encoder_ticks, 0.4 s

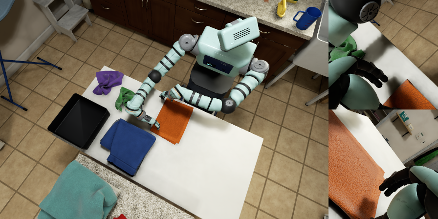R joints 64 33 -4 58 121 -114 -38, 637 -198 852, 9 27 -96, 1 96 27, 50, tips 12 8 105, 18 71 106, 4 71 105. L joints 103 10 -76 77 106 -69 18, 426 -205 856, 0 15 -99, -2 99 15, 46, tips 13 -10 104, 18 -69 105, 3 -69 105. Torso joints 160. Base. Camera 927 10 2014, -34 -16 -93, -45 89 1
2775,2422,2003,2702,3420,752,1611,50,12,8,105,18,71,106,4,71,105,3215,2162,1189,2929,3254,1258,2258,46,13,-10,104,18,-69,105,3,-69,105,160,0,0,2048

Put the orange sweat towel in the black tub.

2790,2449,1995,2755,3409,729,1721,50,12,8,105,17,72,105,4,71,105,3245,2210,1185,2996,3222,1304,2350,46,13,-10,104,17,-68,105,3,-69,105,160,0,0,2048
